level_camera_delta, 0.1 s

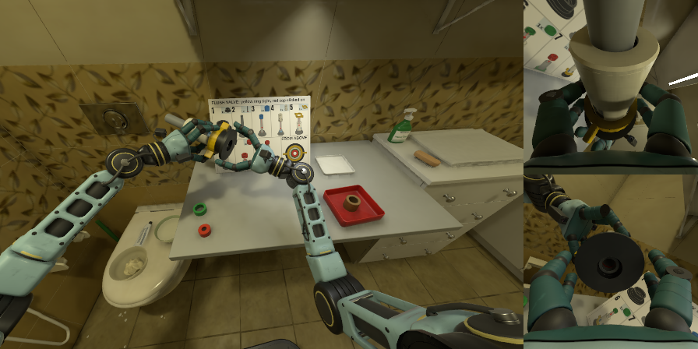R -92 277 442, -91 -27 32, 42 -60 68, 103, tips 18 -61 131, 19 59 132, -19 59 132, -19 -60 132. L -149 261 463, 72 7 69, 22 -97 -13, 41, tips 19 30 131, 19 -27 130, -19 -43 130, -19 44 131. Base. Head -11 41. Camera 1322, 0 66 75, 100 0 0

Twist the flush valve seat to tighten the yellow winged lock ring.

R501501499500500500501t500499500i500501499m500500500r500500499 L500499500501500500485t500485497i499527490m499542489r499458488 B500500500
